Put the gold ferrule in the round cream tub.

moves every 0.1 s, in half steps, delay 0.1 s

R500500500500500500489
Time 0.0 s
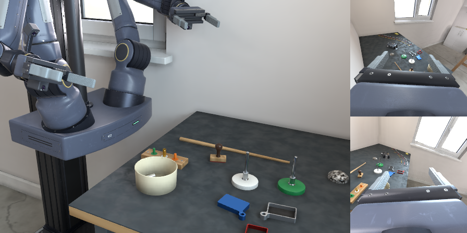C521 R446557439590510457463463415110e396490513 L522538541544520412411499455110e437509640

R511504504503498503500
R528510510505496509479
R545520522507494515500
R560528530510492521475
R571538539512488526500
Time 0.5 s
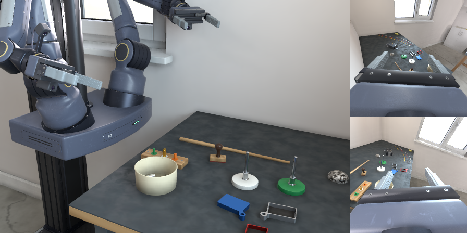C521 R455561443590521462471465411078e394491517 L522539541544520412411500455110e437509640

R573544545514488528489
R574550552515486529500e490502501
R571554557515486532489e490500485
R567556559515486532500e488496465
R561560561515488529490e489496441
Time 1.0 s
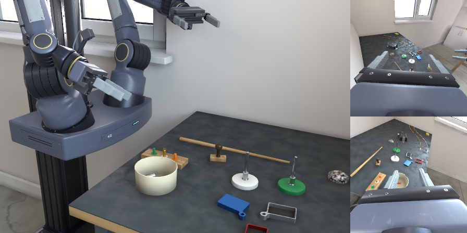C521 R474574456584548477491471405056e391491515 L522538541544520412411500455110e437509640

R555564563515488529500e495496415
R549566563515486529489e498502385
R546570566515486529500
R539572564515486529500
R534572561515486529489
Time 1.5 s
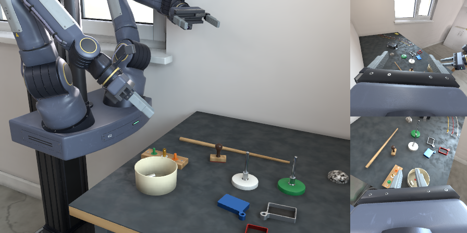C521 R487591473570571494508484402035e391494481 L522539541544520412411499455110e437509640

R533576559515488529500
R526578554514488528500
R518576545512488526500
R512564532509492519500
R507550520505496512500
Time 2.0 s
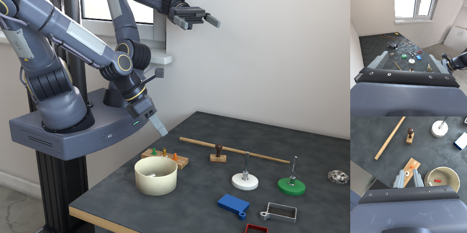C521 R494611485551585509520499402024e411513446 L522539541544520412411500455110e437509640

R502530511
hold
hold
R500498500
hold
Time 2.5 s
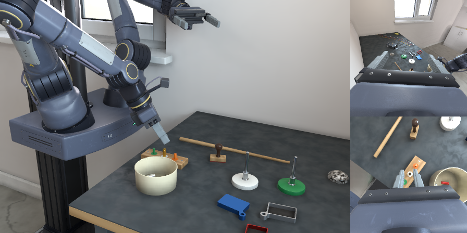C521 R494615487550586510521500402024e416516443 L522539541544520412411500455110e437509640

R499506498
R497520497
R497532497
R499540498
R499536498
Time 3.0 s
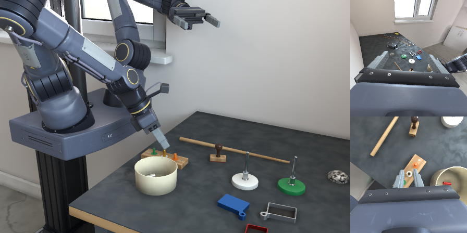C521 R494621486550586510521500402024e419521440 L522539541544520412411499455110e437509640

R499528498
R498514501500500500500
R498504501
hold
R498498501500500500476
hold
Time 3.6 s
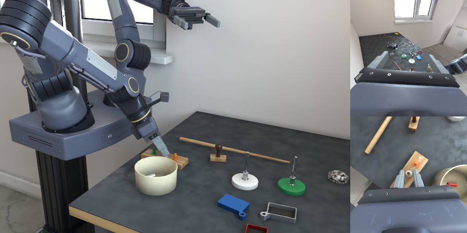C521 R494625486550586510521500402024e421525437 L522539541544520412411499455110e437509640

hold
hold
hold
hold
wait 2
R500490500
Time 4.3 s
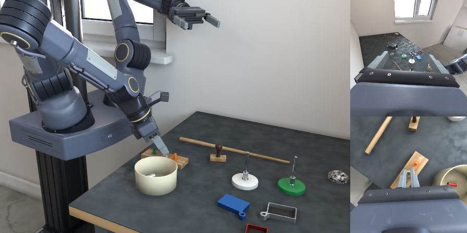C521 R494625486550586511521500402009e421525437 L522539541544520412411499455110e437509640

R500478500
R498466501
R499460498
R499454490500504500500
R500450479500512500500e458460531
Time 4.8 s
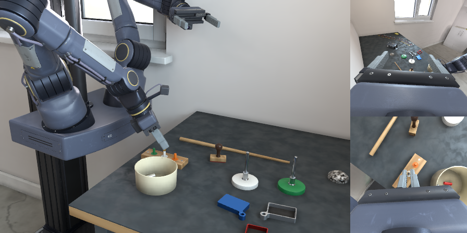C521 R494618486550586510521500402009e416516444 L522539541544520412411499455110e437509640

R500450455500522500500
R501458431500530500500
R501472409502534499500
R501486401500536497500
R500498402499536498500
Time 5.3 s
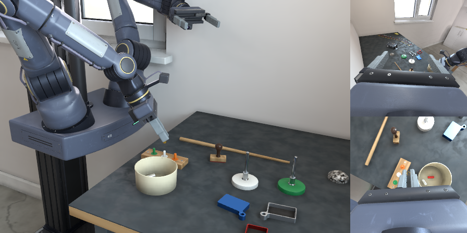C521 R494607469551586499497501400009e405510450 L522539541544520412411499455110e437509640

R500506415499532498500
R500512436500524500500
R500512455500518500500
R499508477
R498502491497504500500
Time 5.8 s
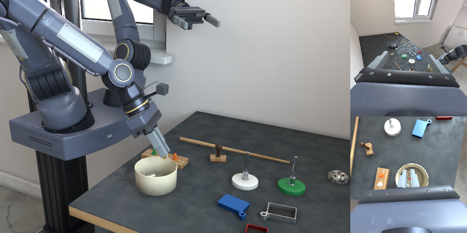C521 R495610452550586487475501403009e405511449 L522539541544520412411500455110e437509640

hold
hold
R500518503
R501540504e519526470
R501556504502500499500
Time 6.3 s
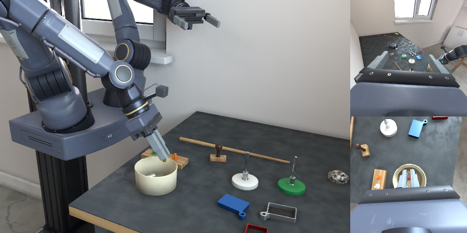C521 R495613451550586486474500403009e408513446 L522539541544520412411500455110e437509640

R498562501
R498556501
R498542501
R498526501
R498516501
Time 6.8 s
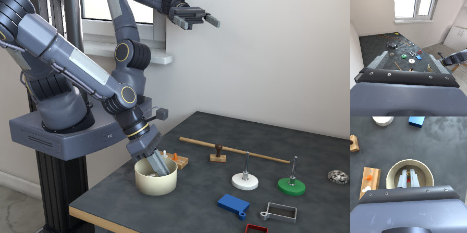C521 R495626452550585487474500403009e413523437 L522539541544520412411500455110e437509640

R498506501
hold
R498500501
hold
R498500501501500502515
hold
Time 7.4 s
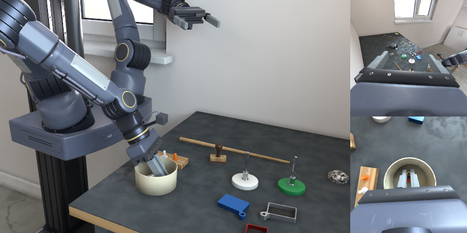C521 R495628452550585487474500403009e413524436 L522539541544520412411500455110e437509640

R498500501500500500500
hold
R500496500
R500486500
R500472500
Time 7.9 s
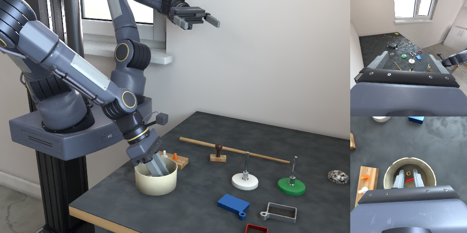C521 R495627451550586487474500404024e413523437 L522539541544520412411500455110e437509640

R498454501
R497438503e476448545
R494422502e462442554
R489412502e450442562
R476408505
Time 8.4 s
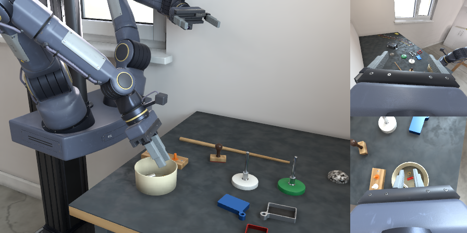C521 R494610452550585487474500404024e405509450 L522539541544520412411500455110e437509640

R464418510
R458436513
R462456512
R477480507
R493494504
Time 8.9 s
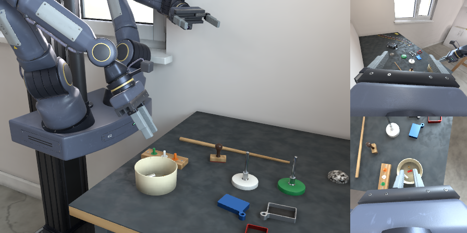C521 R485595454550585486474500404024e392499467 L522538541544520412411499455110e437509640

hold
hold
hold
hold
hold
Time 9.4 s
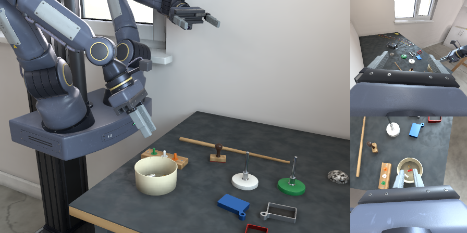C521 R485595454550585487474500403024e392499467 L522539541544520412411500455110e437509640

hold
hold
hold
hold
hold
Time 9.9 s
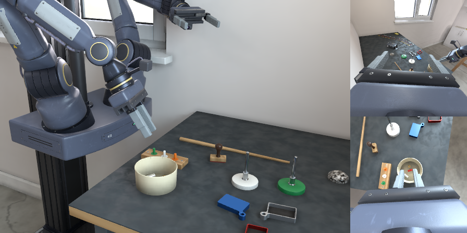C521 R485595454550585487474500403024e392499467 L522539541544520412411500455110e437509640

done
